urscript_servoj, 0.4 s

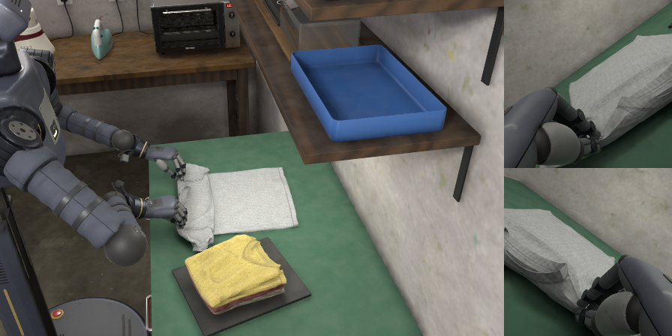R joints 50 32 -111 118 -26 -84 110, 418 -45 828, 43 13 -90, 90 7 44, 0, tips 14 39 125, 19 53 126, 3 52 126, -12 47 122, -27 49 109. L joints -12 43 -29 119 -14 -31 56, 442 181 827, 40 -19 -90, -88 18 -44, 0, tips 16 -41 126, 22 -54 127, 4 -51 127, -13 -47 121, -28 -49 109. Torso joints 748. Base. Camera 387 -1309 1856, 17 81 -56, 98 -22 -2
servoj([0.8668, 0.5606, -1.9424, 2.0600, -0.4594, -1.4654, 1.9243]) # right
rq_move(255) # right
set_thumb([0.014, 0.039, 0.125]) # right
set_index([0.019, 0.053, 0.126]) # right
set_middle([0.003, 0.052, 0.126]) # right
set_ring([-0.012, 0.047, 0.122]) # right
set_little([-0.027, 0.049, 0.109]) # right
servoj([-0.2128, 0.7534, -0.5081, 2.0814, -0.2485, -0.5349, 0.9761]) # left
rq_move(255) # left
set_thumb([0.016, -0.041, 0.126]) # left
set_index([0.022, -0.054, 0.127]) # left
set_middle([0.004, -0.051, 0.127]) # left
set_ring([-0.013, -0.047, 0.121]) # left
set_little([-0.028, -0.049, 0.109]) # left
set_torso([0.748])
set_base([0.000, 0.000, 0.0000])

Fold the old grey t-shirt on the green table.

servoj([0.8698, 0.5652, -1.9366, 2.0750, -0.4599, -1.4722, 1.9166]) # right
set_thumb([0.017, 0.064, 0.115]) # right
set_index([0.019, 0.038, 0.120]) # right
set_middle([0.004, 0.043, 0.122]) # right
servoj([-0.2178, 0.7567, -0.5005, 2.0957, -0.2498, -0.5379, 0.9769]) # left
set_thumb([0.018, -0.066, 0.115]) # left
set_index([0.020, -0.038, 0.121]) # left
set_middle([0.004, -0.043, 0.122]) # left
set_ring([-0.013, -0.048, 0.122]) # left
set_base([0.000, 0.000, -0.0001])
